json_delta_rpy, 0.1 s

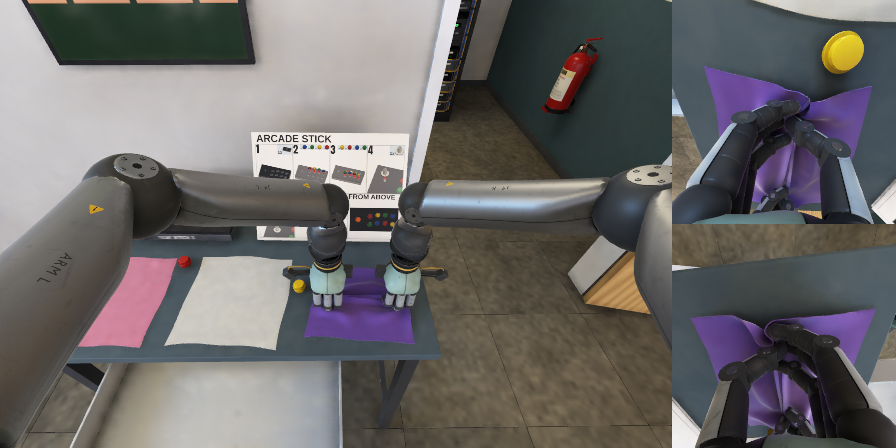R 550 -143 818, 1 1 -100, -100 1 -1, 0, tips 0 -4 142, 23 -6 141, 0 6 147, -23 -9 141. L 550 18 819, -1 0 -100, 100 -1 -1, 0, tips 0 10 145, 23 8 142, 0 -7 147, -23 4 143. Base. Head 0 45. Camera 137 -1 1495, 70 0 -71, 0 -100 0

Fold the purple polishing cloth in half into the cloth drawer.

{"right": {"thumb": {"thumb_x": 0.0, "thumb_y": -0.5, "thumb_z": 1.0}, "index": {"index_x": 0.0, "index_y": 0.0, "index_z": 1.0}}, "left": {"index": {"index_x": 0.0, "index_y": -1.0, "index_z": 0.3}, "ring": {"ring_x": 0.0, "ring_y": 0.1, "ring_z": 1.0}}}
